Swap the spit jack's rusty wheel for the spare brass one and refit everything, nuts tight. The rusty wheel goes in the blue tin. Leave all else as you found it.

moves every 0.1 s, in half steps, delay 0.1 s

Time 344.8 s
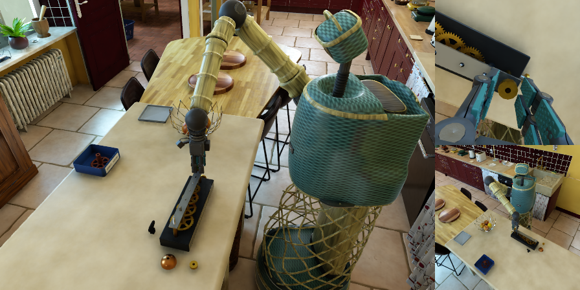C538 R482724504500600500491500600037e516600598

R502500498500392500500
R500500498500392500500
R500500500500392500500
R500500500500392500500e471550536
R500500500500392500500
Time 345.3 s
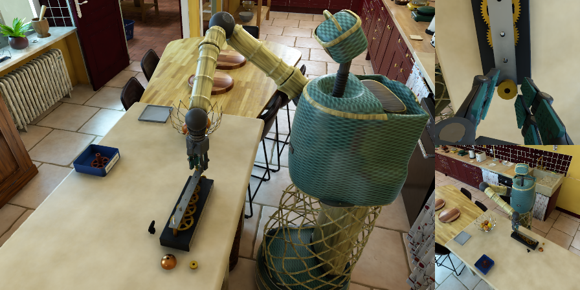C538 R482724504500600500410500543037e506615610

R500500500500392500500
R500500500500394500500
R500500500500396500500
R502500498500396500500
R500500498500396500500
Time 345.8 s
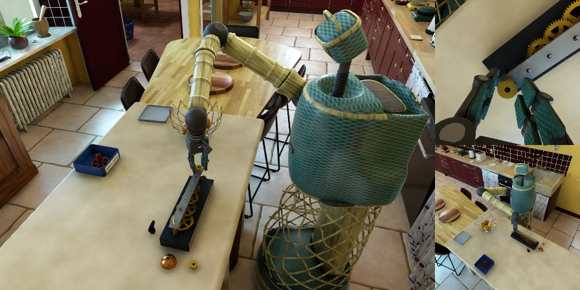C538 R482724504500600500416500446037e500628616

R500500498500398500500
R500500500500398502500
R502500500500396502500
R500498500500396500500
R500500500502398500500
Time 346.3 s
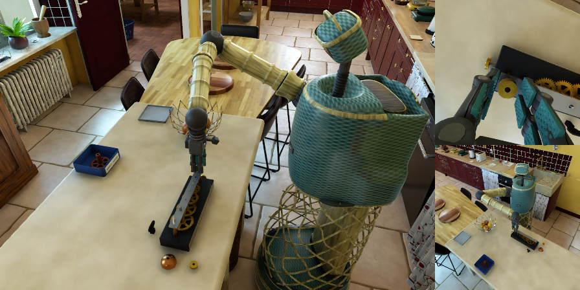C538 R482724504500600499500499400037e496638620

R500500498502398502500
R502500498500396500500
R502500500500398500500
R500500500500418500500
R500500500500458500500
